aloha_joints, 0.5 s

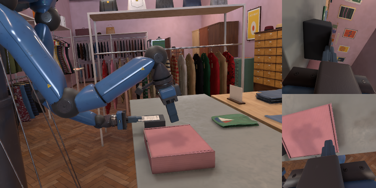R joints -3 20 100 3 -105 6, 585 -173 195, 24 7 -97, -1 -100 -7, 0. L joints 11 -18 79 -30 33 116, 485 234 75, 100 -8 0, 0 0 100, 0. Torso joints 753. Base. Camera 429 -891 430, 6 98 -19, 99 -8 -7
[0.194, -0.308, 1.378, -0.527, 0.568, 2.028, 0.00, -0.061, 0.343, 1.739, 0.053, -1.832, 0.099, 0.00, 0.753, 0.000, 0.000, 0.000]

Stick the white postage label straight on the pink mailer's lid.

[0.196, -0.336, 1.453, -0.614, 0.490, 2.117, 0.00, -0.061, 0.342, 1.742, 0.053, -1.833, 0.099, 0.00, 0.753, 0.000, 0.000, 0.000]
